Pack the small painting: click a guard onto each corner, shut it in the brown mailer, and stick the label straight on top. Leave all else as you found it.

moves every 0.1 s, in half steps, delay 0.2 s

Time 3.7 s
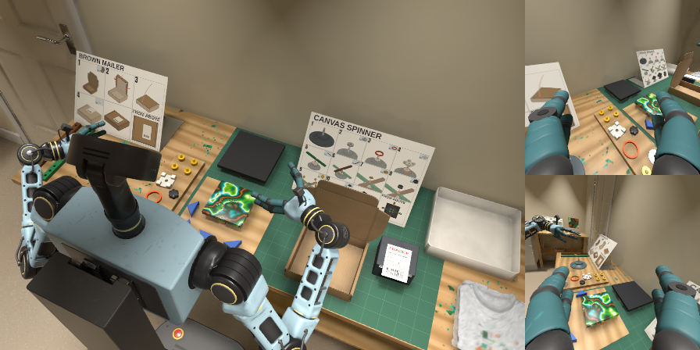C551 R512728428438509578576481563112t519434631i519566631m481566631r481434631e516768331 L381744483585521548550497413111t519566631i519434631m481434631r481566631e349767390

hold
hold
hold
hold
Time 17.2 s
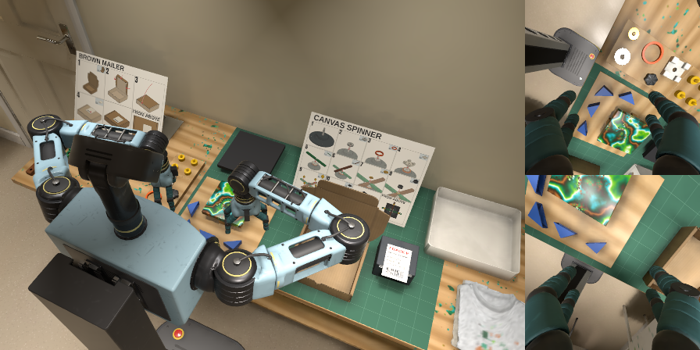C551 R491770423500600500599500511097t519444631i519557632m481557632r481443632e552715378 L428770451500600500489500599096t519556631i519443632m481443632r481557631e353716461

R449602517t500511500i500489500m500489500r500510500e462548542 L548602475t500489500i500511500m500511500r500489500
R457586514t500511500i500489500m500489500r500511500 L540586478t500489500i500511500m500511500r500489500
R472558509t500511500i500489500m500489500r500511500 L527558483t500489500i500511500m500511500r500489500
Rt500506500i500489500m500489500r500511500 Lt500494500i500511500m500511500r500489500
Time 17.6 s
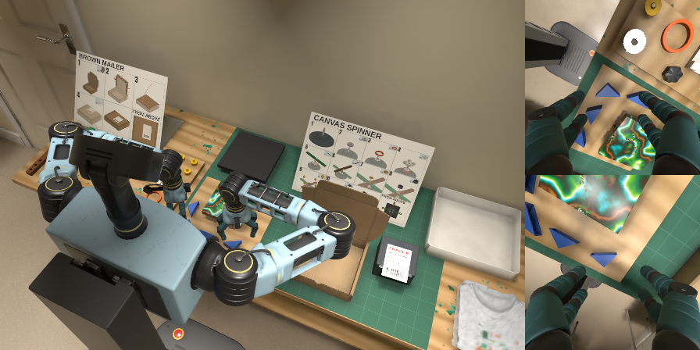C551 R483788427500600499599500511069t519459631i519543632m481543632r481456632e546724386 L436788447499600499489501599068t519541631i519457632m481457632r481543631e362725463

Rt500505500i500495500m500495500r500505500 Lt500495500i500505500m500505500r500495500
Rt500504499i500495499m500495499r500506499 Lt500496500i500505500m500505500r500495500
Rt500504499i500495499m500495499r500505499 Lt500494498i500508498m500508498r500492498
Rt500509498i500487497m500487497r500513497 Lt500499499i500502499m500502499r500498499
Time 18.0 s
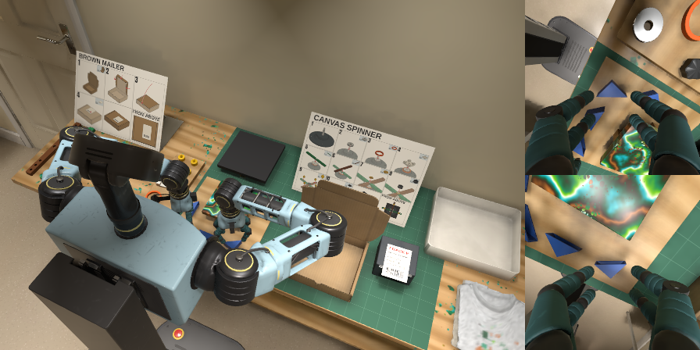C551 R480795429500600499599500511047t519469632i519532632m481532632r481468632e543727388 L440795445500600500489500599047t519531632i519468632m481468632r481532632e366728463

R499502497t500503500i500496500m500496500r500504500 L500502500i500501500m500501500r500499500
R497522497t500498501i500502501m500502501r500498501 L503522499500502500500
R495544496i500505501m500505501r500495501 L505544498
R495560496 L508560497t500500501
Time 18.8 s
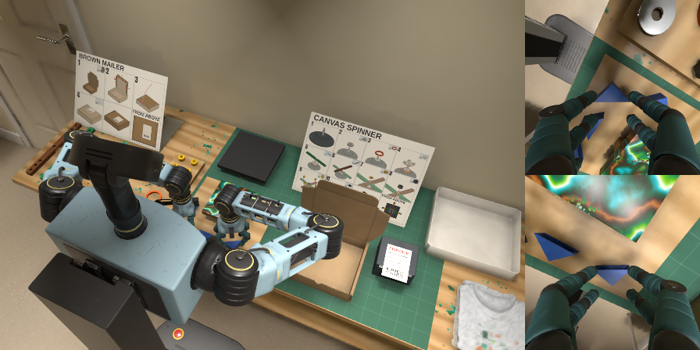C551 R479803428500600499599500511040t519472631i519528631m481528631r481472631e541731388 L441803445500600499490501599040t519529631i519472631m481472631r481528631e368732462

hold
L499508497
hold
R501500498500502500500
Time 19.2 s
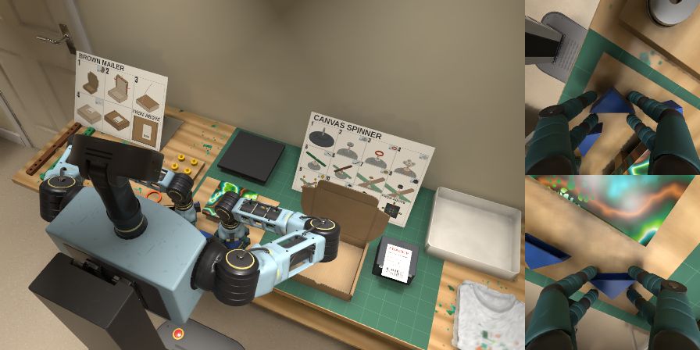C551 R479810428500600500599500511041t519472631i519528631m481528631r481472631e540734388 L441810445500600500490500600040t519528631i519472631m481472631r481528631e369735461

hold
hold
hold
Lt500492500i500509500
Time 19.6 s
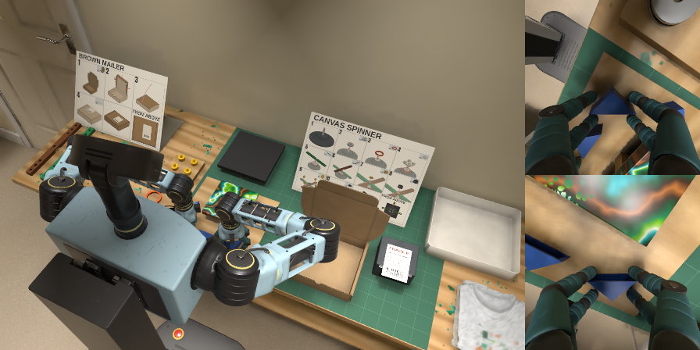C551 R479811428500600500599500511041t519472631i519528631m481528631r481472631e540734388 L441811445500600500490500600040t519528631i519472631m481472631r481528631e369735461

Lt500485500i500508501
Lt500485500i500508501
Lt500490500i500508500
Li500510499
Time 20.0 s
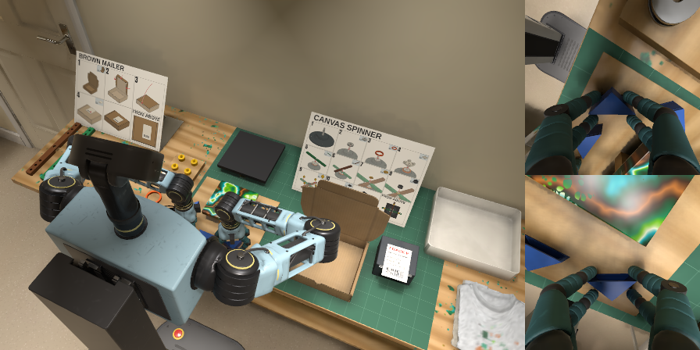C551 R479811428500600500599500510041t519472631i519528631m481528631r481472631e540734388 L441811445500600500490500600024t519518632i519478632m481472631r481528631e369735461

hold
hold
Li500503500
Lt500499499i500504499
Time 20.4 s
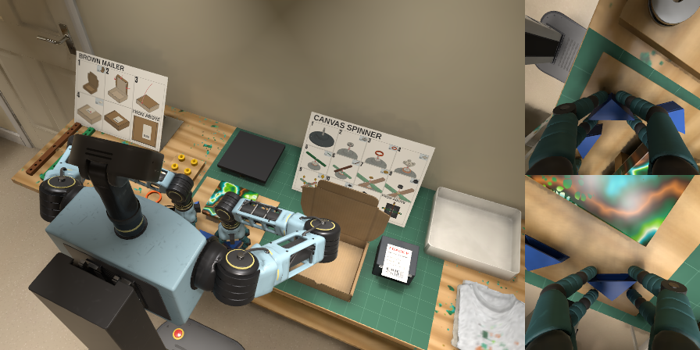C551 R479811428500600500599500510041t519472631i519528631m481528631r481472631e540734388 L441811445500600500490500600008t519512632i519487631m481472631r481528631e369735461

Lt500498498i500505499
Lt500497498i500506498
Li500506498
Lt500496499i500506498
hold
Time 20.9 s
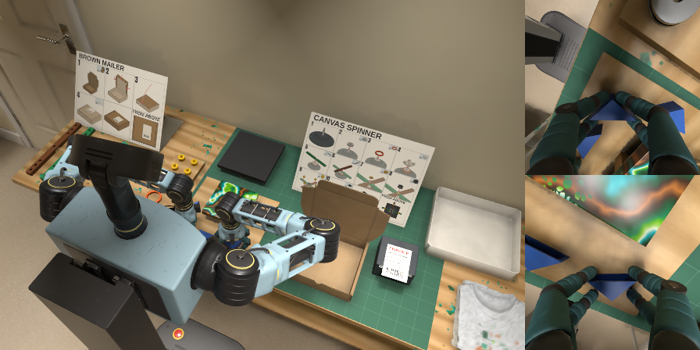C551 R479811428500600500599500510041t519472631i519528631m481528631r481472631e540734388 L441811445500600500490500600006t519511631i519489631m481472631r481528631e369735461

Rm500492500r500509500 Lt500496500i500505498
Rm500493501r500507501
Rm500493501r500507501
Rm500492501r500508501
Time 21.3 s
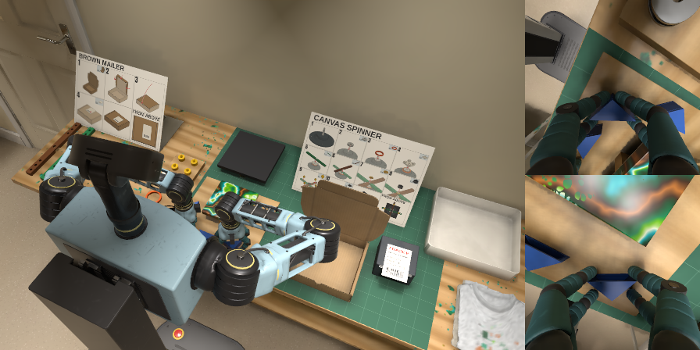C551 R479811428500600500599500510041t519472631i519528631m481527631r481473631e540734388 L441811445500600500490500600005t519511631i519490631m481472631r481528631e369735461

Rm500491500r500509500
Rm500491499r500509499
hold
hold
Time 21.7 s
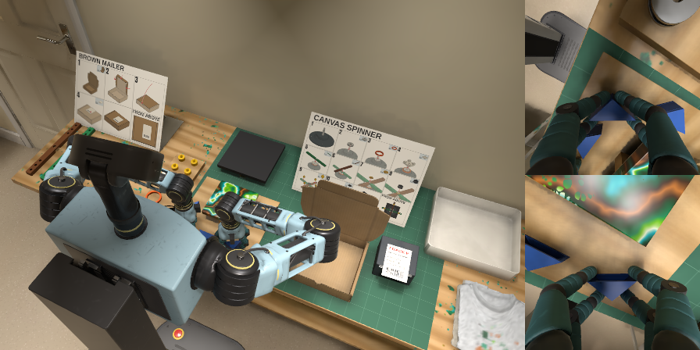C551 R479811428500600500599500510041t519472631i519528631m481517632r481483632e540734388 L441811445500600500490500600004t519510632i519490631m481472631r481528631e369735461

hold
Rm500497499r500503499
Rm500496499r500504499
Rm500495499r500505499
Rm500495499r500506499
Rm500494499
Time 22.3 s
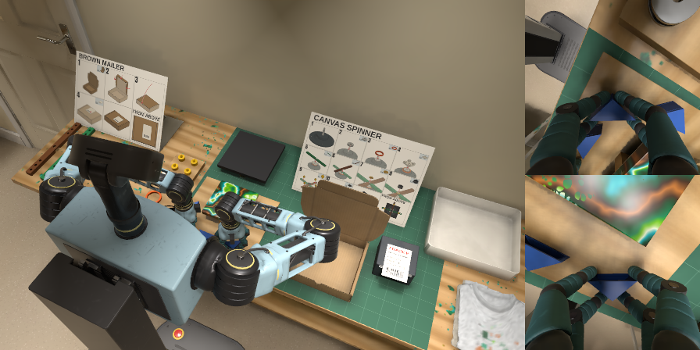C551 R479811428500600500599500510041t519472631i519528631m481512631r481488631e540734388 L441811445500600500490500600004t519510632i519490631m481472631r481528631e369735461

Rr500506498
R499494497m500495498r500505497 L499498497
R499470497m500495497e507480505 L499488497
R500442500500498500500 L499476497
R504418506500492500500 L501464498
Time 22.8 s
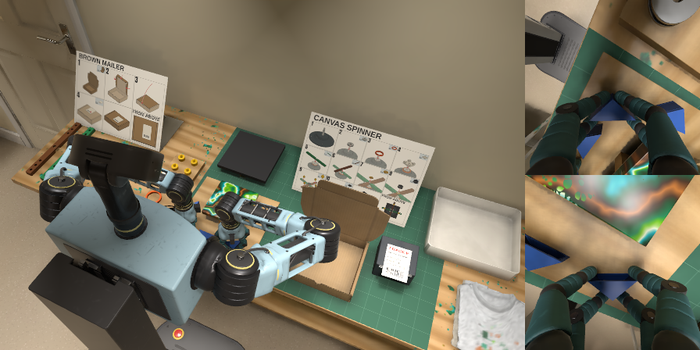C551 R479811428500600500599500510041t519472631i519528631m481511632r481489632e540734388 L441811445500600500490500600004t519510632i519490631m481472631r481528631e369735461

R510410517500480500500 L501454498
R520428535500462500500 L500448500
R529452554500442500500 L501444503
R540476574500422500500 L503446508500494500500
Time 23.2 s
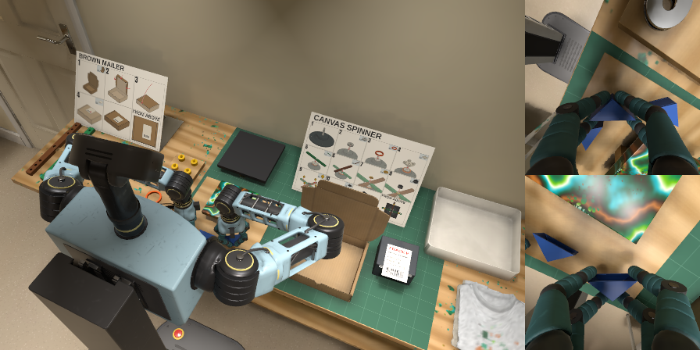C551 R479801429500600500599500514041t519472631i519528631m481511631r481489631e542729389 L441806445500600500490500599004t519510632i519490631m481472631r481528631e368733462

R547490593500404500500 L506450516500488500500
R556496606500390500500e482474531 L511462525500480500500
R560498616502380501500e475476537 L514474532500476500500
R565500620502374501500e465482544 L516488538500474500500
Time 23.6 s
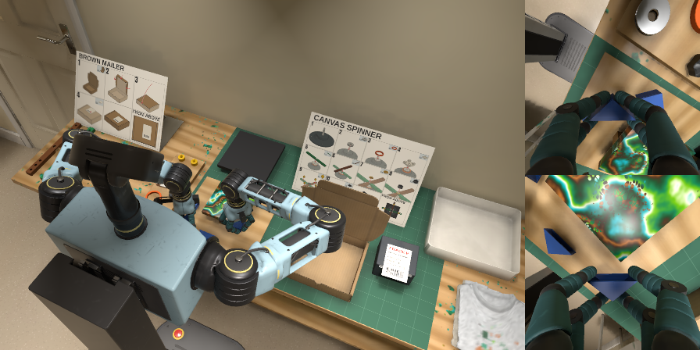C551 R485795439500600499588501547041t519472631i519528631m481511631r481489631e542724391 L441798446500600500488500599004t519510632i519490631m481472631r481528631e368730463

R564500622503372499500e458488545 L516500538500474500500
R562500617503376499500e451496546 L513512534500474500500
R557500608504384500500e449496547 L511522529502478501500
R550502594503398499500 L509528519502484501500
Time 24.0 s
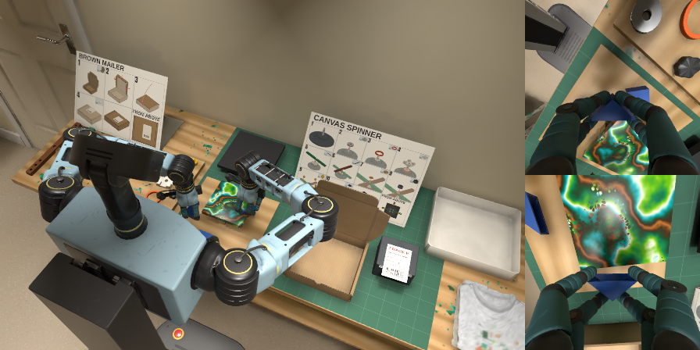C551 R494795457500600498542502591041t519472631i519528631m481511631r481489631e537721397 L444795452500600500475500597004t519510632i519490631m481472631r481528631e369729463

R542508579503412499500 L508532512
R533522560503432499500 L506534507e512510499
R521540542503450499500 L504536502e510510498
R512556523503470499500 L503534499501498498500e505508498
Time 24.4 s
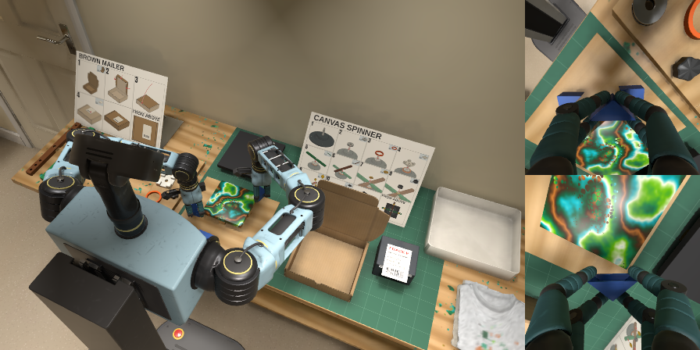C551 R503796473500600499486501599041t519472631i519528631m481511631r481489631e530721404 L446799456500600500466500594004t519510632i519490631m481472631r481528631e371731463

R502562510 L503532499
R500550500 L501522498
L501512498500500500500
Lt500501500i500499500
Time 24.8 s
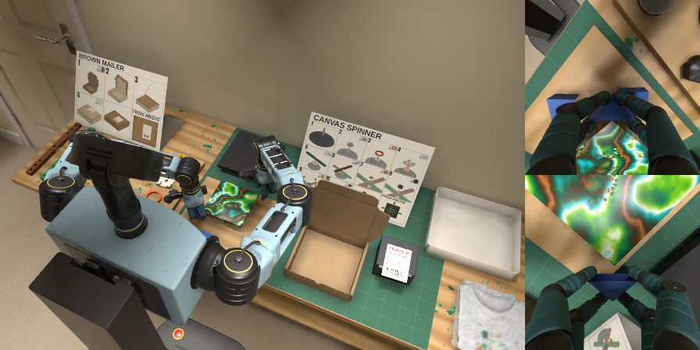C551 R506802479500600499465501594041t519472631i519528631m481511631r481489631e523725407 L446805456500600500465500594004t519510632i519490631m481472631r481528631e372732463

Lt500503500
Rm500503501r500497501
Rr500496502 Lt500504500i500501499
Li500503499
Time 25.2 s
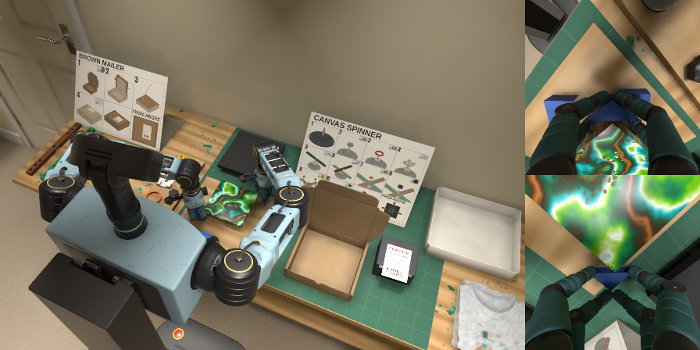C551 R505806479500600500465500594041t519472631i519528631m481507629r481493629e521727408 L446806456500600500465500594006t519510631i519488632m481472631r481528631e372733463

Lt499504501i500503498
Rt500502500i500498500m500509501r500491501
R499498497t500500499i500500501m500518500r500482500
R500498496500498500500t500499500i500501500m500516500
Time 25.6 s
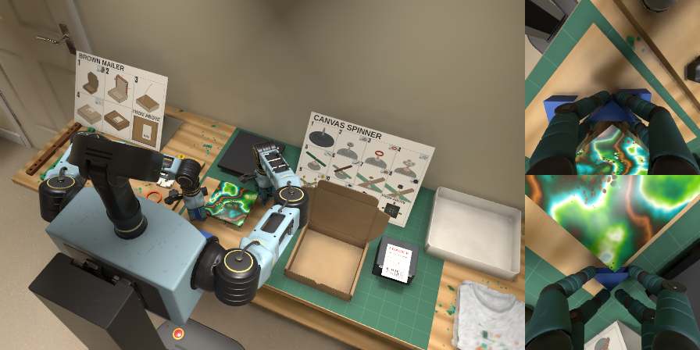C551 R505806479500600500465500594041t519472631i519528631m481511631r481489631e521727407 L446806456500600500465500594006t519512630i519489631m481472631r481528631e372733463

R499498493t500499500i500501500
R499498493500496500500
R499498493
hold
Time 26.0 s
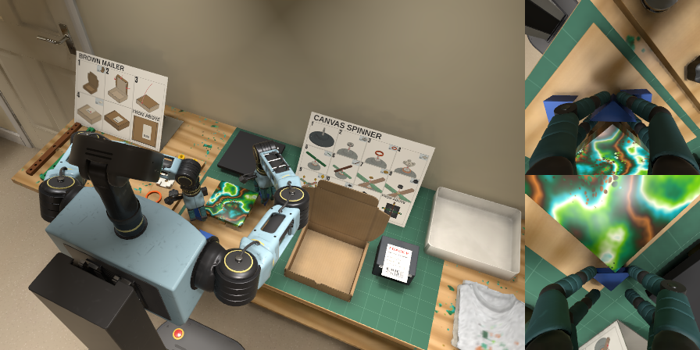C551 R505806478500600500464500593041t519471631i519529631m481527631r481473631e522727407 L446806456500600500465500594006t518512630i519490630m481472631r481528631e372733463

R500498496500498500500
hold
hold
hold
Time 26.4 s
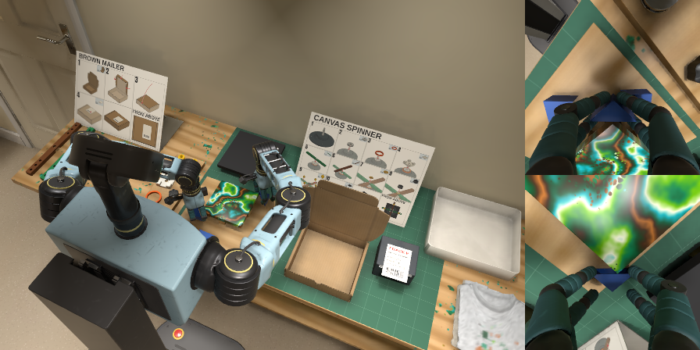C551 R505806478500600500463500593041t519472631i519529631m481528631r481471631e523727407 L446806456500600500465500594006t518512630i519490630m481472631r481528631e372733463

R499508497
R499516497
R499524497
R501526498
R499520497
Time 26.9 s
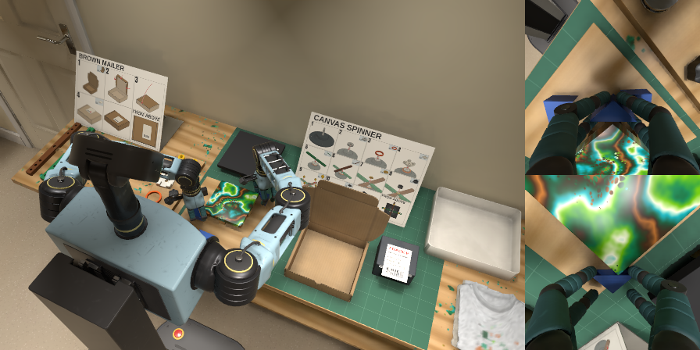C551 R505807478500600500462500593041t519472631i519529631m481528631r481471631e522727407 L446806456500600500465500594006t518512630i519490630m481472631r481528631e372733463

R501512498
hold
hold
hold
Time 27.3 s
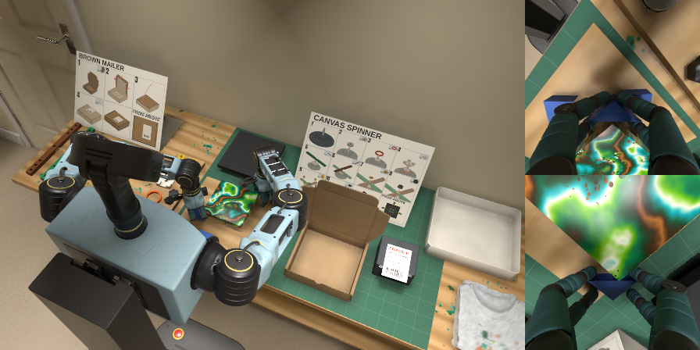C551 R505811478500600500462500593041t519472631i519529631m481528631r481471631e521729407 L446806456500600500465500594006t518512630i519490630m481472631r481528631e372733463

Rm500491500r500508500
Rm500493501r500507501
Rm500493501r500507501
Rm500492501r500508501
Rm500491500r500509500
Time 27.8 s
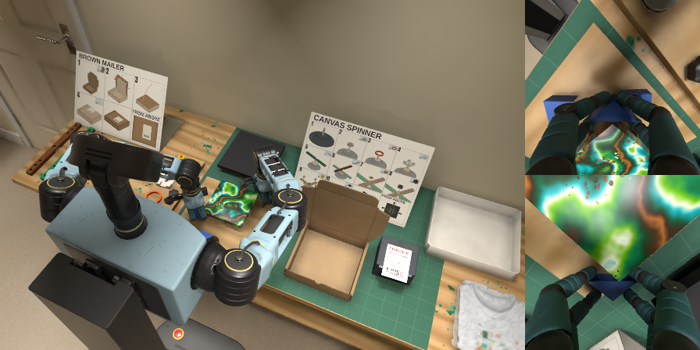C551 R505811478500600500462500593041t519472631i519529631m481523631r481476631e521729407 L446806456500600500465500594006t518512630i519490630m481472631r481528631e372733463

Rm500491499r500510499
hold
hold
hold
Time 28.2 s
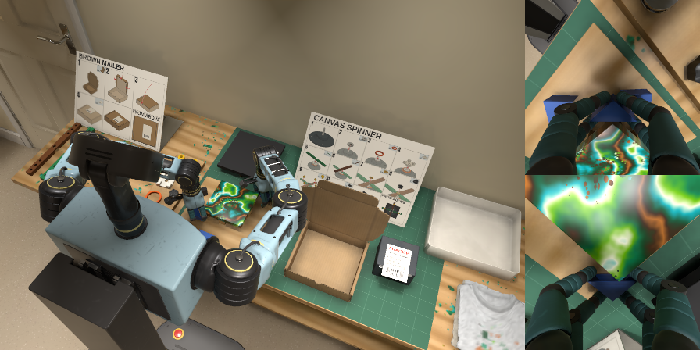C551 R505811478500600500462500593041t519472631i519529631m481513632r481487632e521729407 L446806456500600500465500594006t518512630i519490630m481472631r481528631e372733463

R499490497m500497499r500502499
R498482499m500496499r500503499
R498474504500502500500m500495499r500504499
R499472506500504500500r500505498
Rm500495498
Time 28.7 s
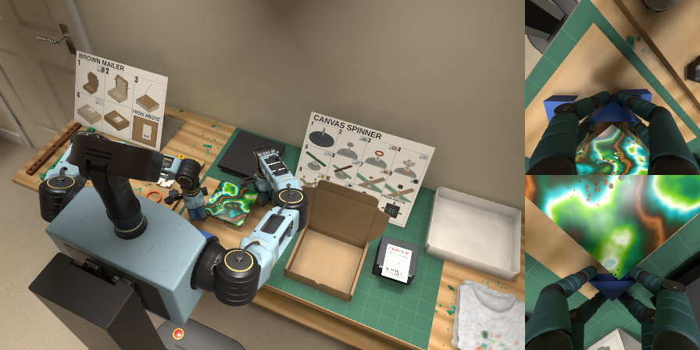C551 R505810478500600500462500593041t519472631i519529631m481512631r481488631e521729407 L446806456500600500465500594006t518512630i519490630m481472631r481528631e372733463

R501488503r500505498
Rr500505498
hold
hold
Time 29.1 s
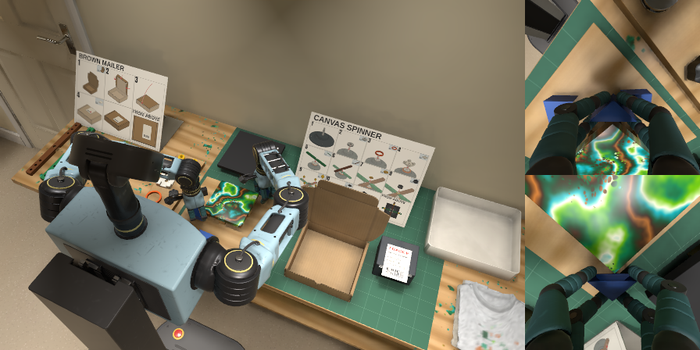C551 R505807479500600500464500593041t519472631i519529631m481511631r481489631e521727407 L446806456500600500465500594006t518512630i519490630m481472631r481528631e372733463

R493498495 L504500502
R490498493 L507498503
R490498493 L509498504
hold
hold
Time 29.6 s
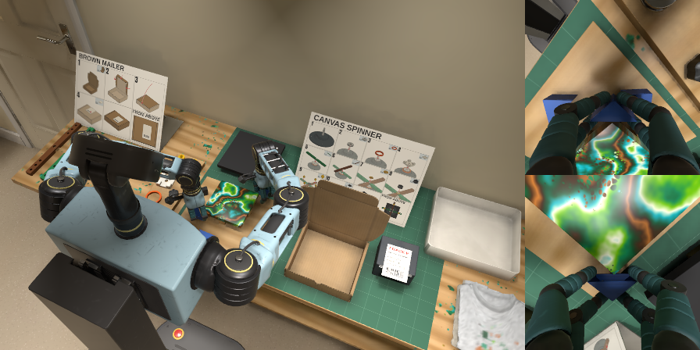C551 R505806478500600500464500593041t519472631i519529631m481511631r481489631e521727407 L447806457500600500465500593007t518513630i519490630m481472631r481528631e373733463

Lt501495501i500499502
R499500497 Lt502493501
Lt502491500i500500502
Li500501501
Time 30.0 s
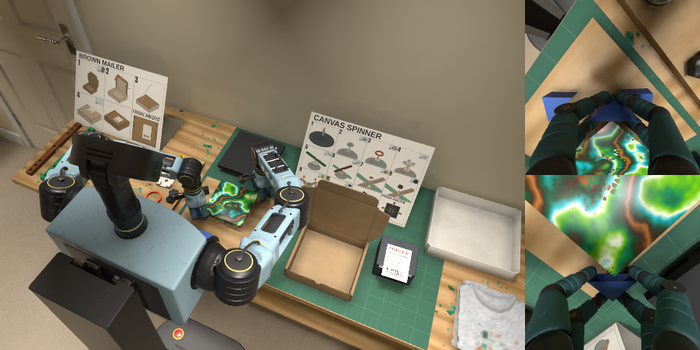C551 R504806478500600500464500593041t519472631i519529631m481511631r481489631e522727407 L448806457500600500465500594006t518512631i519489631m481472631r481528631e374733463

Lt500498499i500504500
R499498497 L499500497t499502498i500506498
hold
hold
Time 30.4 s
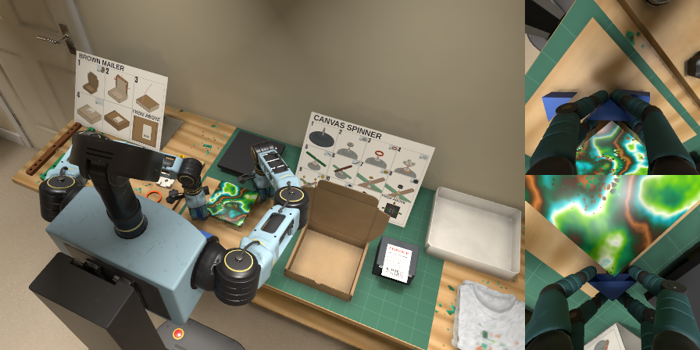C551 R504807478500600500464500593041t519472631i519529631m481511631r481489631e521727407 L448806457500600500465500594003t520507632i519487633m481472631r481528631e374733463

Lt498504501i500501498
Lt498505501i500499498m500499500
Lt498506502i500498498
Lt499503501
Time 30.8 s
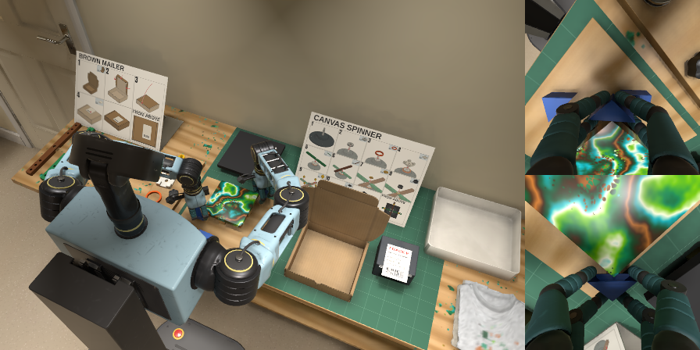C551 R504806478500600500464500593041t519472631i519529631m481511631r481489631e521727407 L447806457500600500465500594006t518511631i519489631m481473631r481528631e373733463

Lt500499500i500500499
Lt501497499i500501500
Lt501496499i500502501
R497500497 L504500500496500498500i500503501
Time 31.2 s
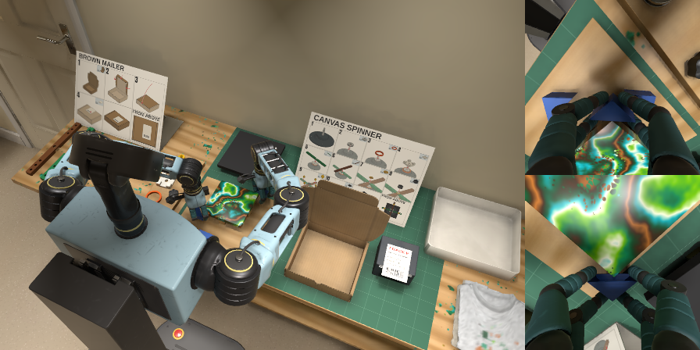C551 R504806478500600500464500593041t519472631i519529631m481511631r481489631e521727407 L447806457500600500465500594010t517514632i519487630m481472631r481528631e373733463

R493500495502502501500 L505502502493498497500t501497499i500506501
R492500494 L507504503491498496500t501496499i500506501
R492500494 L507504503t502495499i500506500
R492502494 L508504501t501495499
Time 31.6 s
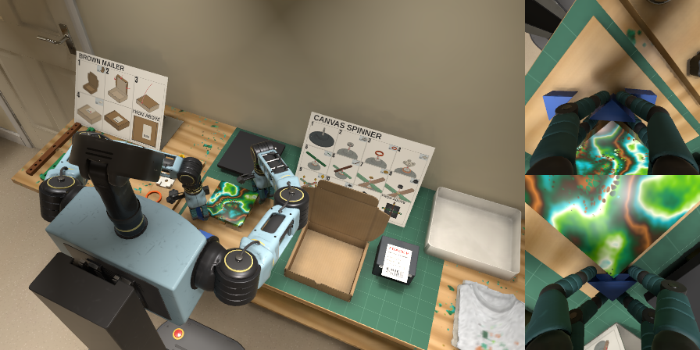C551 R503807478500600500464500593041t519472631i519529631m481511631r481489631e521727407 L448806457501600498464502593006t519512631i519489632m481472631r481528631e373733463

R492502494 L509502500i500503497
R492500494 L508502501t499498499i500498498
R490498493 L510500502
hold
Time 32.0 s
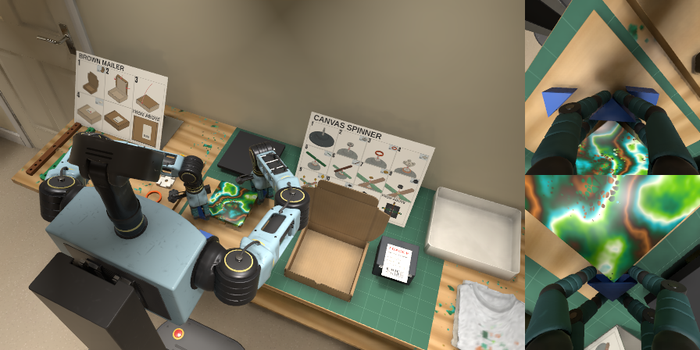C551 R502807478500600501465499594041t519472631i519529631m481511631r481489631e522728407 L449807457502600495464505593003t520509631i519490632m481472631r481528631e374733463

Lt498504501i500501499
Lt497507501i500503499
Lt497509502i500504499
Li500505499
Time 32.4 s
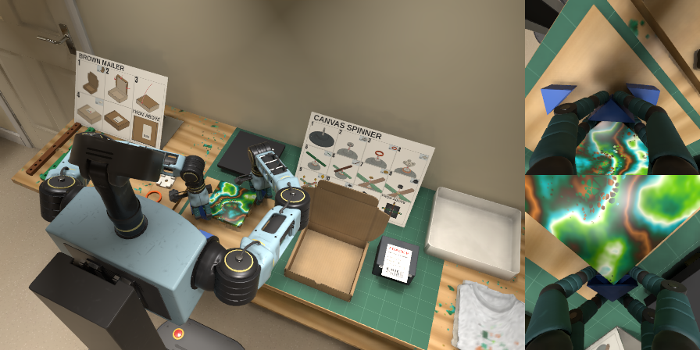C551 R501807477500600500465499594041t519472631i519528631m481511631r481489631e522728407 L450807458502600495464505593006t519510631i519488631m481471631r481528631e375734463

Lt501499500
L501498498t502495499i500502500
R503498499
R506498501 L501496498
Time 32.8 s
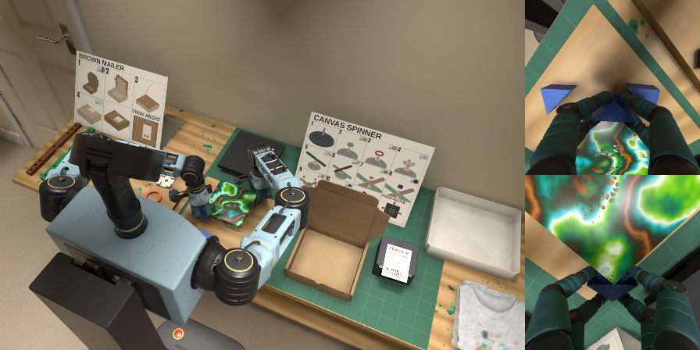C551 R501807477500600500465499594041t519472631i519528631m481511631r481489631e522728407 L450807458502600495464505593008t517516632i519491631m481471631r481529631e375734463

hold
hold
Lt500497499i500498500
R501498498 Lt500495499i500496500
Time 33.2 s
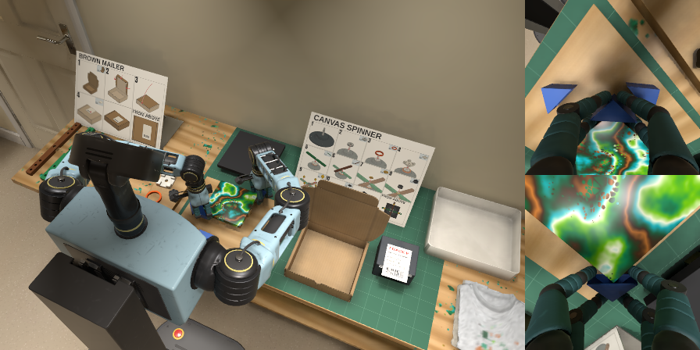C551 R502807478500600500465500594041t519472631i519528631m481510631r481489631e522728407 L451806458502600496464505593006t518513632i519491631m481471631r481529631e375733463

Lt501493498i500495500
Lt501493498
Li500499500
R499496497502500495500 L499500497t500499499i500503500
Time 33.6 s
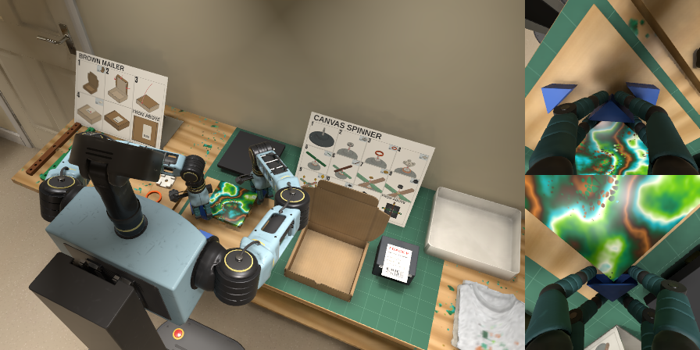C551 R502807478500600500465500594041t519472631i519528631m481510631r481489631e522728407 L451806458502600495464505593006t519510631i519487631m481471631r481529631e375733463

R499496497506500487500 L497500497
R499494497508500482500 L495500496
R496494498509500480500 L496498494
R495494498
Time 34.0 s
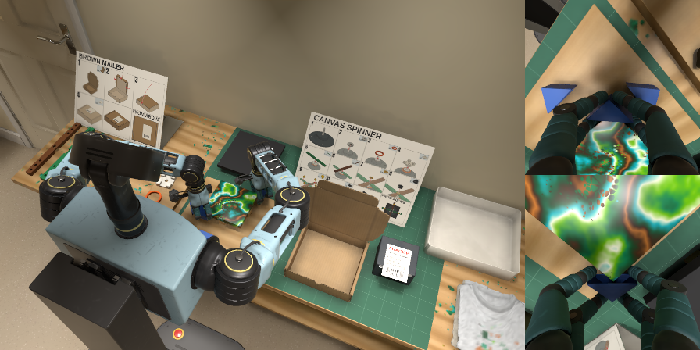C551 R502807478503600502465499594041t519472631i519528631m481510631r481489631e522727407 L450806458502600495464505593005t519508630i519486632m481471631r481529631e375733463

R493496497
R492500494
R492502494
R492502494
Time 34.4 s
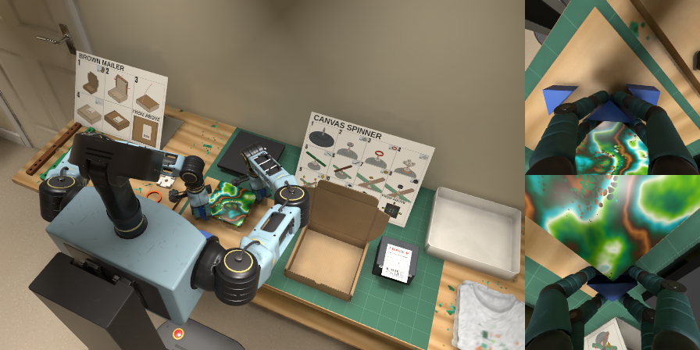C551 R502806478511599505465499594041t519472631i519528631m481510631r481489631e522726407 L450806457502600495464505593005t519508630i519487632m481471631r481529631e375733463

R492502494
R492498494
R492498494e496494505
R493496495
